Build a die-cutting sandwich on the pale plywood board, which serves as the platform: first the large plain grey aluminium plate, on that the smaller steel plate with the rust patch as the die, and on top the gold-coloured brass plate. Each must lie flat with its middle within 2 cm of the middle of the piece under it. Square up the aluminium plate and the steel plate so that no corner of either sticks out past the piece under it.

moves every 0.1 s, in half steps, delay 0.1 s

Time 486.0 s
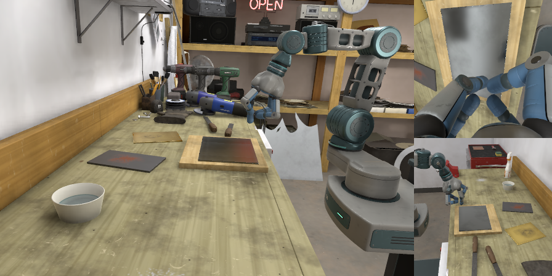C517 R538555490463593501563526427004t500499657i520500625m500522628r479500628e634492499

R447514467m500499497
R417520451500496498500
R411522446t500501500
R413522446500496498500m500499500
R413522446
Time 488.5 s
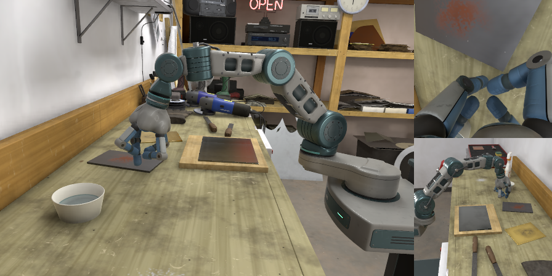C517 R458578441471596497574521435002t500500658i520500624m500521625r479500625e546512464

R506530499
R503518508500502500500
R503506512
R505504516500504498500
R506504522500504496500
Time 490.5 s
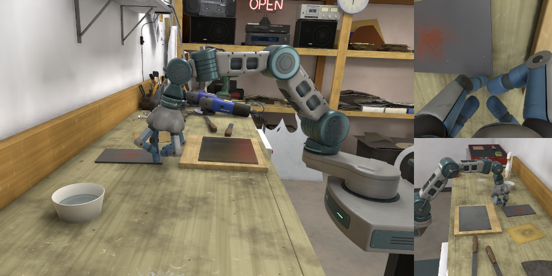C517 R467579458477597500568516428005t500497659i520500624m500521625r479500625e552509474

R487470513502502504500t500502499
R467486551503508508500t500503499
R451500579501512512500t500503499
R446504587501514516500
R446504587501514516500
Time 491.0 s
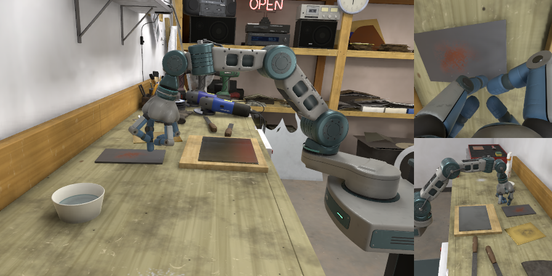C517 R458575472470595503561522423002t500500658i520500624m500521625r479500625e549510477

R446504587501512516500
R444504588501512516500
R444502588503514516500e477532528
R456502566503510514500
R479502534
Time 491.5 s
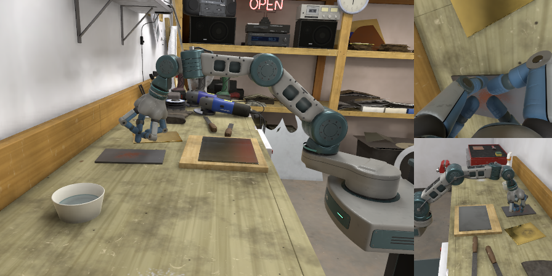C517 R444576493459591509549530418002t500500658i520500624m500521625r479500625e542517485

R495500509500502504500
R500498498
hold
R500502500
R500514500
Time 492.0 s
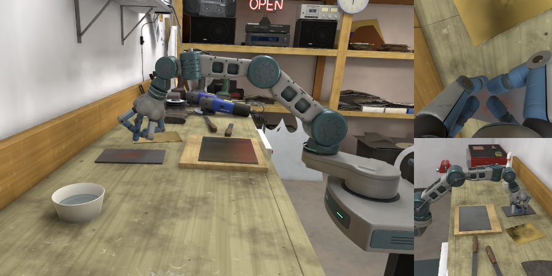C517 R443576494458590509548531418002t500500658i520500624m500521625r479500625e542517485

R500528500
R500534500
R500530498
R501518492500498500500
R502506484
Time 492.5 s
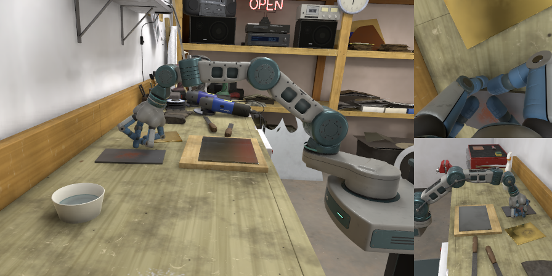C517 R443582494457590509548531418002t500500658i520500624m500521625r479500625e542518485

R502504476500496498500
R499504470500494498500
R496504456500492498500
R494504440500490498500
R493504426500488498500t500503498
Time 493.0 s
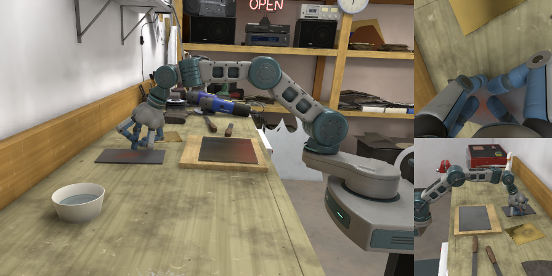C517 R442582484458590507552530420004t500497659i520500624m500521625r479500625e542518482

R495504424500488498500t500504497
R499504426498488496500t500505497
R503504427498490496500
R505504427500490496500t500505498e499508472
R507504429500488496500e497504472
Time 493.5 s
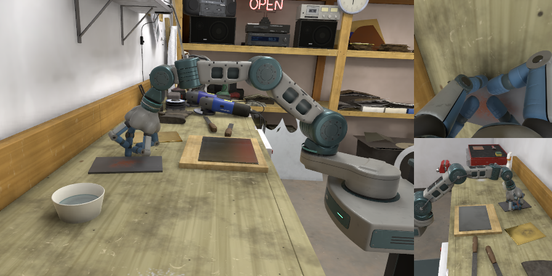C517 R443583469459591503559529425003t500499658i520500624m500521625r479500625e541518475

R510504431500488496500t500505498e499500472
R512504433500488496500e502498474
R513504441500490496500e502500478
R512504453500492496500t500505497
R507504469
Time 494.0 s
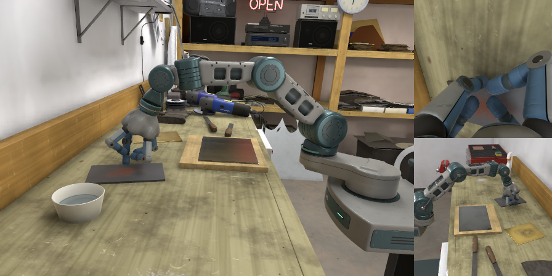C517 R445582454461592500566528430001t500500658i520500624m500521625r479500625e541517469

hold
hold
Rt500502499
hold
R500496496
R500480500
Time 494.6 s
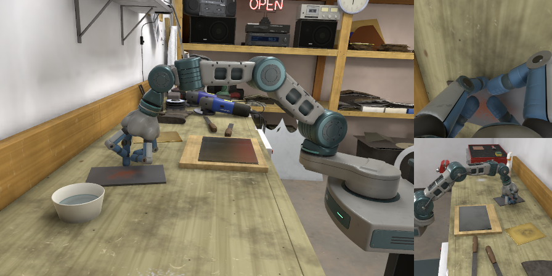C517 R445582453462592499566527430000t500501657i520500624m500521625r479500625e541517468

R500466502t500501499
R499460506t500499501
R511470489500496498500t500497502
R534486455501492494500
R552498431501488490500
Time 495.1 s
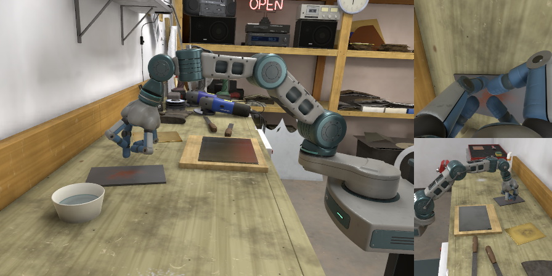C517 R448575450463593498569526432001t500501658i520500624m500521625r479500625e542514467

R557502420501486488500
R557504422501486488500
R559502422503486488500
R559500420503486490500e517496468
R557502420501486488500
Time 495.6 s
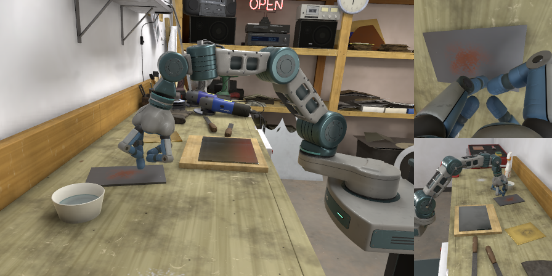C517 R464576429473596496579520442001t500500658i520500624m500521625r479500625e548511459

R543502442499490490500
R521502470
R505500493500498498500
R500500502
hold
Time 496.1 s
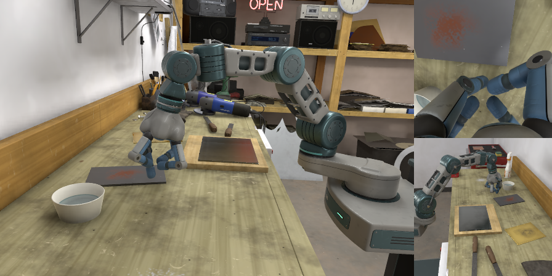C517 R470576421477597495583516446001t500500658i520500624m500521625r479500625e549510456

R502502502
R517512506502500496500
R531524509501500494500
R525532506
R508530503
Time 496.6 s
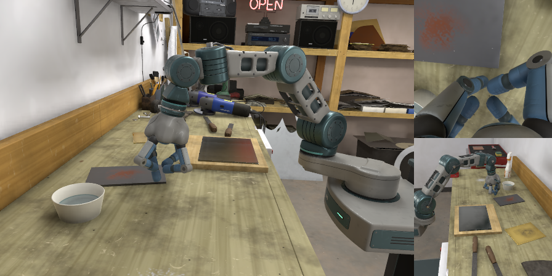C517 R474580422480598495583515446001t500500658i520500624m500521625r479500625e551510458

R499522506500502498500
R497508512
R498504518500504500500
R496502524500504500500t500498501
R497502536500506500500t500497501
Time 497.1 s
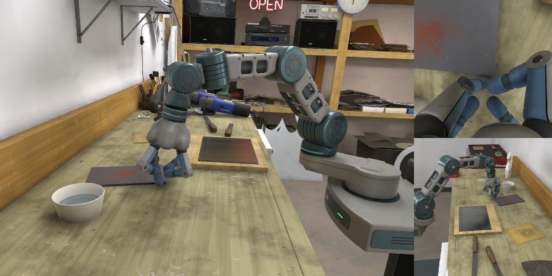C517 R473582425480598495582514444000t500502657i520500624m500521625r479500625e551510459

R497502551502510498500
R496502563502512498500t500496502
R494502563500512498500t500495502
R495502559500510500500t500495503
R495502551500508500500t500495503
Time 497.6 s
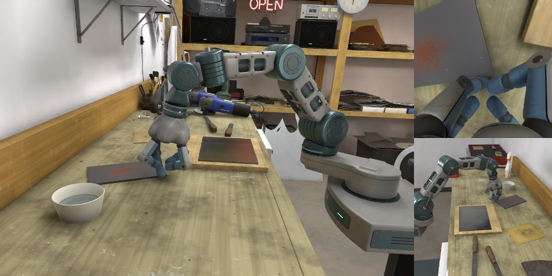C517 R473582439480598498577514437000t500502656i521500624m500521625r479500625e552509466

R495502531500506500500t500495503
hold
R498502502t500495502
hold
hold
R500486500t500495503
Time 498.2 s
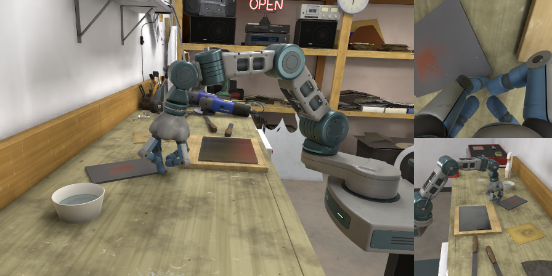C517 R472582442480598498575514436001t500500657i520500624m500521625r479500625e552508467

R500472498
R502462496
R498464496t500502499
R469478517501504508500t500504498
R435494538499508514500
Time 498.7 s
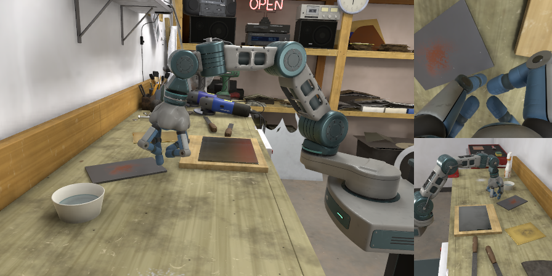C517 R470575443478598498574515435004t500498659i520500624m500521625r479500625e552507467

R418504552500508518500e465528511
R415504554500508518500
R417504554500508520500
R416504550500508520500
R416504550500510520500
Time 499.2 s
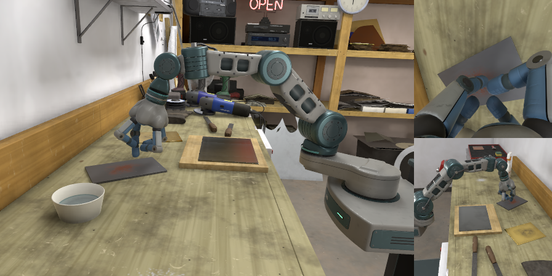C517 R448576457464593500566526429002t500500658i521500624m500521625r479500625e543514470

R422504547500508520500
R449502531501506514500
hold
R498498498
hold
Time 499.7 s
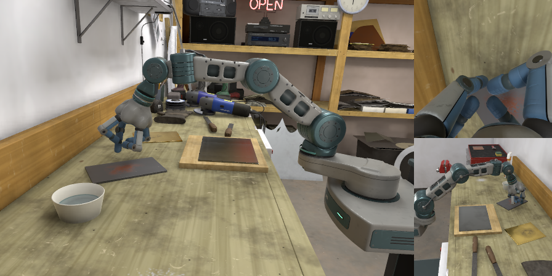C517 R437576463455589502560532427002t500500658i521500624m500521625r479500625e538519471

hold
R500514500
R500526500
R500534500
R500534498
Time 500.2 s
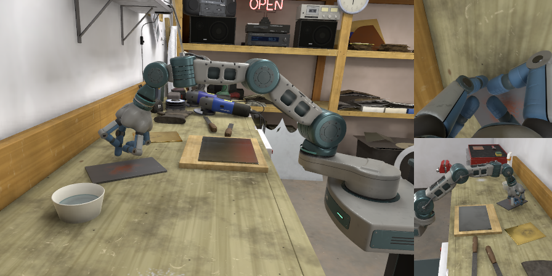C517 R437581464455589502560532427002t500500658i520500624m500521625r479500625e538519471

R503520494500498500500
R507506487500498498500
R510506481500498496500e502508496
R512506475500496496500t500502499e506506495
R519504464499494494500t500503498
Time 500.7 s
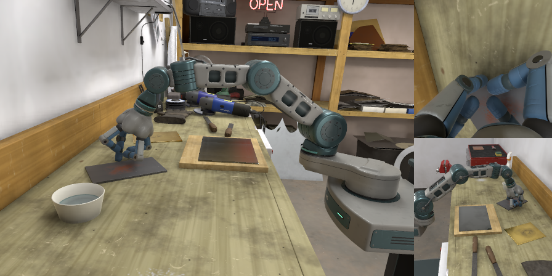C517 R439582460456590501562531428005t500497659i521500624m500521625r479500625e538520470

R525504449499492492500
R530506435499490492500t500507497
R532506433499488492500t500507497
R532504439499488492500t500507496
R534506439499490490500t500507496
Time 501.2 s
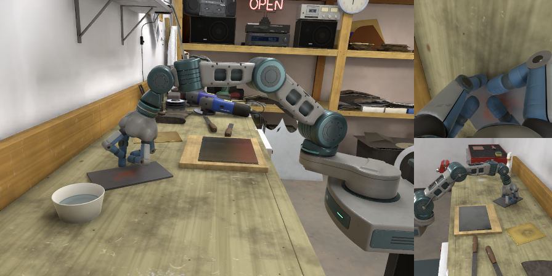C517 R445582448460592498568528432004t500497659i521500624m500521625r479500625e541517466

R536506438501490490500t500508496
R536504438501490490500
R537504442501490492500t500506497
R537506444499490492500
R534504453499490492500
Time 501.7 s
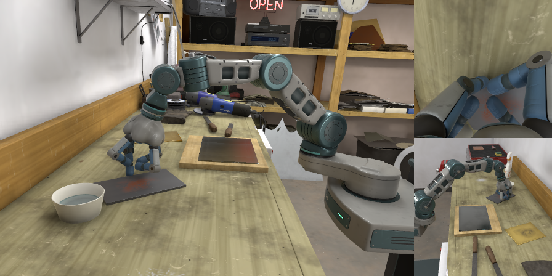C517 R454582434466594496575524438001t500501657i521500624m500521625r479500625e544515460

R527504461501492494500
R516504476502496496500
R509504487
Rt500503498
hold
Rt500502498
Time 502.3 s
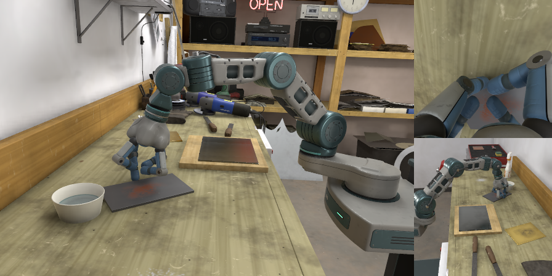C517 R457583429469595496577523440000t500502657i521500624m500521625r479500625e544514458

R495504492498498500500
R479504486498498504500t500502499
R479502474498496504500t500502499
R502502458500492500500
R527502445502490498500t500501500
R543504440501488494500t500501500e512500479
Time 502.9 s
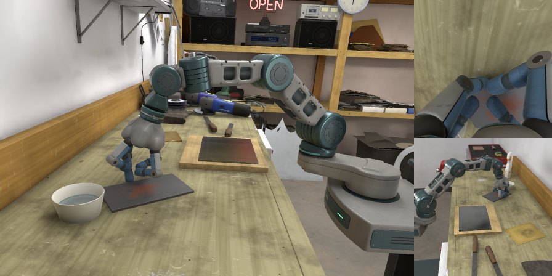C517 R456582424468594494579523443001t500501657i521500624m500521625r479500625e543515455

R547504441501488492500
R549506447501490492500
R553506447503490490500
R555506449503488490500
R554506451503488490500t500504498
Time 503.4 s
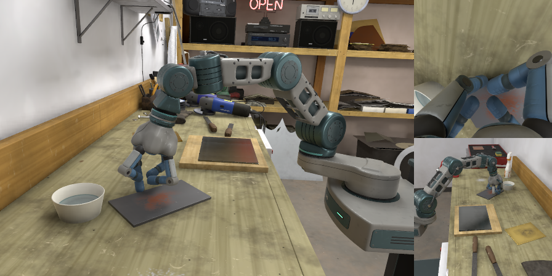C517 R467582411474596493585519451003t500499658i521500624m500521625r479500625e547513450

R556506455503488490500
R554506459503490492500
R547506465503492492500t500504498
R532506477501494494500
R517506486t500504498
